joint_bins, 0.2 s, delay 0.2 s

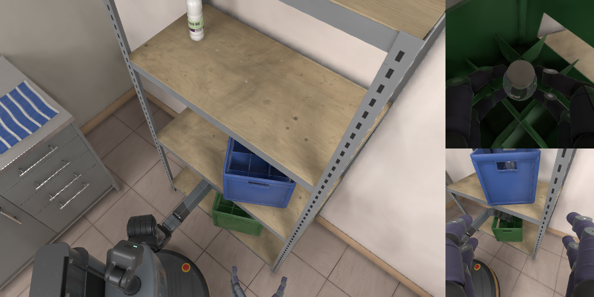R joints 54 39 -10 116 -83 87 -99, 495 -48 905, 30 84 -46, 94 -34 -1, 151, tips 22 -87 176, 22 87 176, -22 87 176, -22 -87 176. L joints -3 7 42 92 -159 56 -113, 589 600 261, 59 25 -76, 39 -92 0, 39, tips 22 29 175, 22 -29 175, -22 -29 175, -22 30 175. Torso joints 185. Camera 364 -232 2132, 6 51 -86, 99 -14 -2

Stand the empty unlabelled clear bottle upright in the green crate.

128 128 128 128 128 128 128 255 128 128 128 128 128 128 128 128 128 128 128 128 128 128 128 128 128 128 128 84 128 131 128 128 125 128 128 125 128 128 131 128 128
